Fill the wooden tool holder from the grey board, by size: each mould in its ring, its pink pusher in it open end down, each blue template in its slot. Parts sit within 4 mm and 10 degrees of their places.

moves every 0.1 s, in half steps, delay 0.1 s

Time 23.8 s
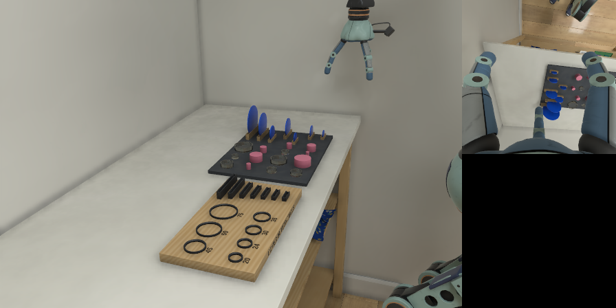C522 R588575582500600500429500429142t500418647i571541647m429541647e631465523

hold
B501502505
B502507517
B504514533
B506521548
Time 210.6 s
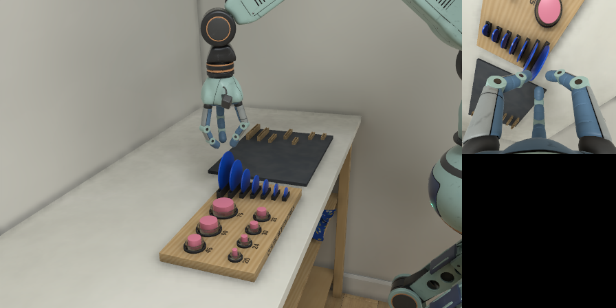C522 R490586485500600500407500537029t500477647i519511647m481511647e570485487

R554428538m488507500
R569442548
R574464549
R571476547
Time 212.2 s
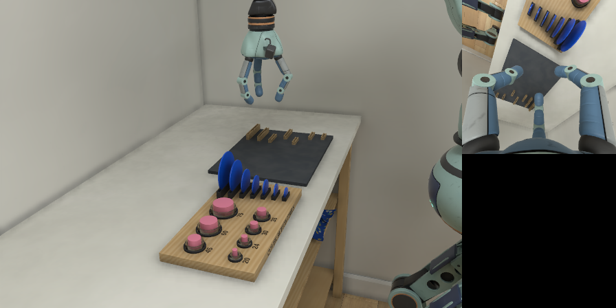C522 R513569500500600500407500537060t500462647i533519647m467519647e591470492

done
